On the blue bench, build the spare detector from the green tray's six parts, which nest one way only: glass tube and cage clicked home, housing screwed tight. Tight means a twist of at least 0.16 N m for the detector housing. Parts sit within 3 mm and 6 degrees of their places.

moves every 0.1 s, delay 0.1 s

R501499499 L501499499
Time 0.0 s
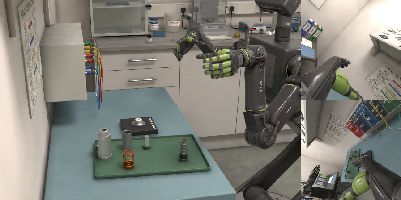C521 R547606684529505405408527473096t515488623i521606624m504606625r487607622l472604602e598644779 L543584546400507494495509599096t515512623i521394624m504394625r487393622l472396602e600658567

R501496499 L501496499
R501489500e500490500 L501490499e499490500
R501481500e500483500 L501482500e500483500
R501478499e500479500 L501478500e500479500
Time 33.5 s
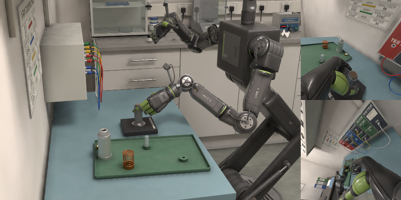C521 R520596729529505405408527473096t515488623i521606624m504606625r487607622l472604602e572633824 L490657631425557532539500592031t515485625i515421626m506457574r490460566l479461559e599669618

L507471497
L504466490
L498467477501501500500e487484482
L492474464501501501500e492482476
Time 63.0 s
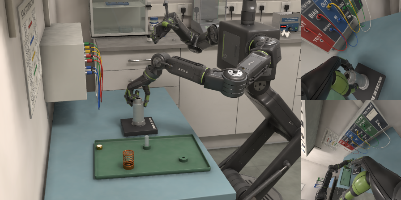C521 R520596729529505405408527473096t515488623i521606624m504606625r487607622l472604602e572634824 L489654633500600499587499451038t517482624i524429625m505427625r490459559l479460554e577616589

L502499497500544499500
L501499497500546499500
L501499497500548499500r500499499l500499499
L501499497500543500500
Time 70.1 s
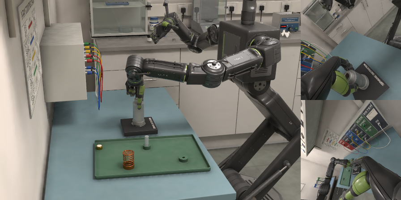C521 R520596729529505405408527473096t515488623i521606624m504606625r487607622l472604602e572634824 L490654633500600500502500400038t516482624i524429625m506427625r490457556l478458551e560613607

L500498498500495500500t501501500i500499500m500499500
L500498498499487500500t501503500i500497500m500497500
L500499499499478500500t501505500i500496500m500496500
L501499499500466500500t499508500i500490500m499491500r500502504l501502502
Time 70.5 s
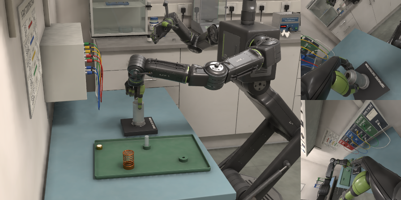C521 R520596729529505405408527473096t515488623i521606624m504606625r487607622l472604602e572634824 L490654632500600499521499402045t517485625i524426625m507424626r490457556l478458551e564615602

L501499500501457500500t499506500i499490500m499493500r500501504l500501502
L501499501501454501500t499503500i499493500m500496500r500502507l500501504e528504473
L501499501501454501500t499499500i499499500l500501503
L501499501501455501500i500501500r500500504l501503504e514502488
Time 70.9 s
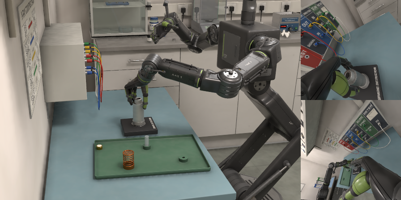C521 R520596729529505405408527473096t515488623i521606624m504606625r487607622l472604602e572634824 L489654632500600499577499437058t516490625i523417626m506417626r490459562l478459555e576617591

L500499501501456500500r500500502l501502503e507506496
L500499501501456500500r500500502l501500504
L500499500500454501500
L499499500500452501500r500501502l500500502
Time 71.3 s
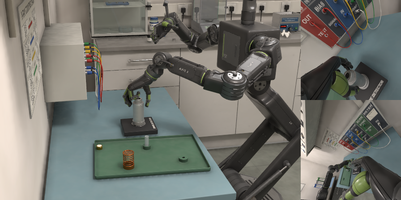C521 R520596729529505405408527473096t515488623i521606624m504606625r487607622l472604602e572634824 L489654633500600500600500499056t515489625i524417626m507417626r490459565l479461559e576619591

L499498500500452500500
L500499499500452500500e474497525
L500499498500452500500
L500498498500456500500
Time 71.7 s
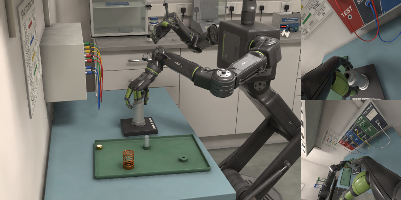C521 R520596729529505405408527473096t515488623i521606624m504606625r487607622l472604602e572633824 L488654632500600500575500566056t515489625i524417626m507417626r490460566l479461560e566619601

L501499499500464500500e479497527
L502499499499477499500
L502499499499490499500
hold
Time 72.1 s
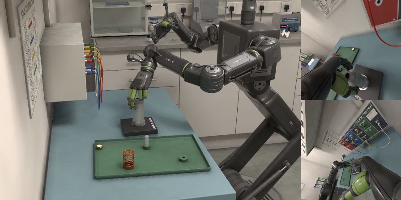C521 R520596729529505405408527473096t515488623i521606624m504606625r487607622l472604602e572633824 L488654632500600499546501589056t515489625i524417626m507417626r490460566l479461560e560618609

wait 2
L501499500
Lt500495500i500505500m500506500
hold
L501499499500501500500i500505500m500506500
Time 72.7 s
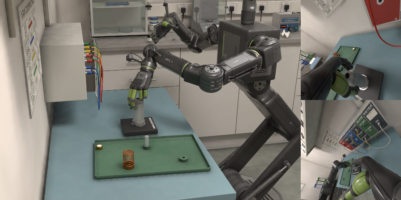C521 R520596729529505405408527473096t515488623i521606624m504606625r487607622l472604602e572633824 L488654632500600499546500589052t515487625i524420626m507420626r490460566l479461560e560618609

Lt500496500i500505500m500506500
L501499499501501500500t499496500i500505500m500506500
L501499500501502500500t499501500i500506500m500506500
L501499500500503500500i500506500m500500499
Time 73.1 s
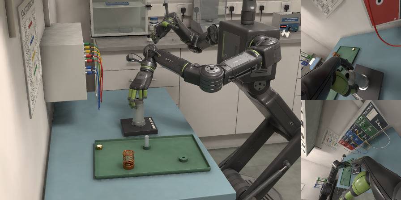C521 R520596729529505405408527473096t515488623i521606624m504606625r487607622l472604602e572633824 L488654632500600500548500588043t515484625i524426626m507426626r490460566l479461560e561618608

L502499500500507500500i500506500
L502499500500513500500t500493499i500502499m500505498
L502499500500523500500t501481497i499508498m499511498r500500498l500499498
L502500500500533500500t502470493i498514496m499516496r500500497l501500497
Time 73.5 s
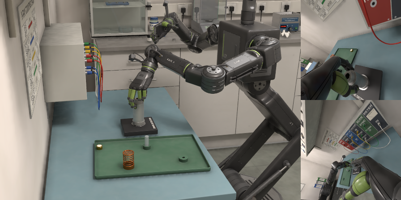C521 R520596729529505405408527473096t515488623i521606624m504606625r487607622l472604602e572634824 L488654632501600500561500579042t515484624i524429626m507426625r490460566l479461560e564618604

L502499500500543500500m499516495
L503499500500549500500t501470492i498515496r500500497l501499497e526497471
L503500500501551500500t501469491m500517494r500500497l501500497
L503500499501551499500i498516496
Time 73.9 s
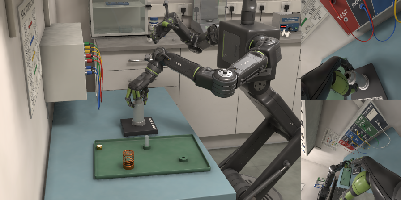C521 R520596729529505405408527473096t515488623i521606624m504606625r487607622l472604602e572634824 L489654633500600499597500524039t516482624i523429625m506427625r491460562l479460556e574618592

L503499499500548500500r500500497l500500498e512493488
L503499498500545500500
L503500498501544500500r500500497l500500498
L502500498501544499500
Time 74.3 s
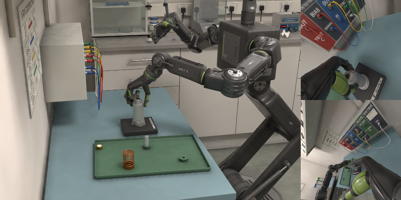C521 R520596729529505405408527473096t515488623i521606624m504606625r487607622l472604602e572634824 L489654633500600499589499454039t516482624i523429625m506427625r491460559l479460554e577616589

L502499497500544499500t500470491r499499498l500499498
L502499497500547499500
L501499497500548499500
L501499497500541500500t499470491r500498499l500499499
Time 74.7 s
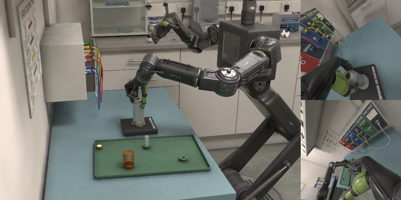C521 R520596729529505405408527473096t515488623i521606624m504606625r487607622l472604602e572634824 L490654633500600500539500408039t516482624i523429625m506427625r490460557l479460552e566616600

L501499497499530500500
L501499497499516500500
L501499498499506499500
L501499498499501499500
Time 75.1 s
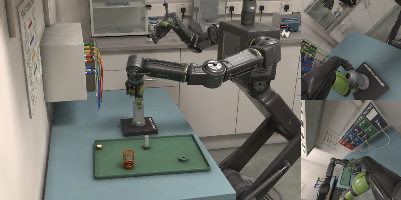C521 R520596729529505405408527473096t515488623i521606624m504606625r487607622l472604602e572633824 L490654632500600501502501400039t516482624i523429625m506427625r490458556l478459551e560613607

hold
hold
L501499499500500500500t498470492i499516496r500499499l500499500
hold
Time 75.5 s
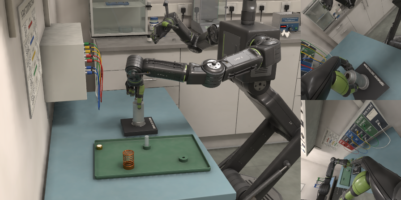C521 R520596729529505405408527473096t515488623i521606624m504606625r487607622l472604602e572633824 L490654633500600501502501400039t516482624i524430625m506427625r490458556l478459551e560613607

hold
hold
L500499499499498500500t499474493i498512497m500515495
L500499498499494500500t499489498i499505499m500506498
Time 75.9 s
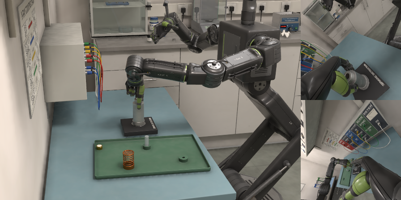C521 R520596729529505405408527473096t515488623i521606624m504606625r487607622l472604602e572634824 L490654633500600500503500400039t515482624i525430625m506427625r490457556l478458551e560613607

L500499498499485500500t500501500i500499500m500499500
L500499498500475500500t500503500i500497500m499497500
L500499498500464500500t500504500i500495500m499496500
L501499499500456500500t501508500i499488500m500490500r500501504l500502503
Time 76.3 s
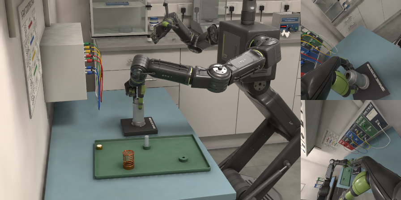C521 R520596729529505405408527473096t515488623i521606624m504606625r487607622l472604602e572634824 L489654632500600499537499407045t515485624i525426626m506424625r490457556l478458551e568617598

L501499500501453500500t500505500i499489499r500501503l500501503e528501473
L501499501501454501500t500502500i499493500m500496500r500502507l501503504
L501499501501455501500i499499500r500501504l501501505e513505490
L500499501501456500500l500500503
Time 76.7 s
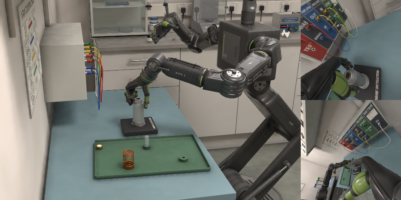C521 R520596729529505405408527473096t515488623i521606624m504606625r487607622l472604602e572634824 L490654632500600499588499453058t515490624i524416625m506417626r490459562l479461555e577618589

L499499500501455500500t500499500i500502500r500500502l500500503
L500498500500453501500l500501502
L500499500500452501500r500500502l501501503
L499499500500452500500r500500502
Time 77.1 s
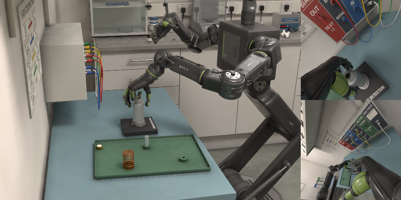C521 R520596729529505405408527473096t515488623i521606624m504606625r487607622l472604602e572634824 L489654633500600500598500521057t515489624i524418625m506417626r490459564l478461559e574619592

L499499499500452500500e473499527
L500499499500452500500r500501501
L501499499500458500500e475497530
L501499499499467499500
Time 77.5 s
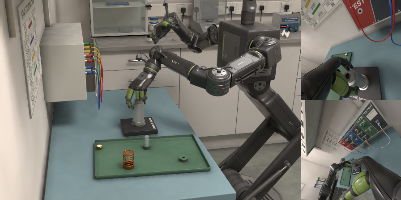C521 R520596729529505405408527473096t515488623i521606624m504606625r487607622l472604602e572634824 L488654632499600501562500579056t515489624i524418625m506417626r490460566l479461560e563618604

L502499499499479499500
L502499499
hold
hold
